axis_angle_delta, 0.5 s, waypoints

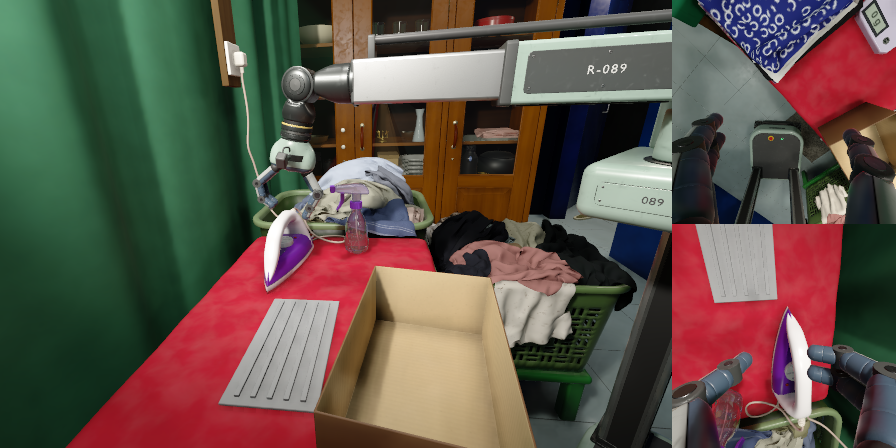R 454 -718 185, 14 -15 -98, 69 -69 21, 57, tips 0 -43 143, 12 30 131, -12 31 132. L 668 -40 281, 0 0 -100, 0 -100 0, 126, tips 0 75 145, 12 -74 147, -12 -74 147. Camera 774 -126 386, -57 -75 -34, -79 61 -4

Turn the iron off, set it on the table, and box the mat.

right position: 6.8 11.0 -5.3; rotation: 0.71 0.70 -0.01 9.0; gripper: 2.7; thumb: 0.0 1.7 -1.4; index: 0.0 -1.4 -0.1; middle: 0.0 -1.4 -0.1
left position: 0.0 0.0 0.0; rotation: -0.98 0.00 0.18 0.1
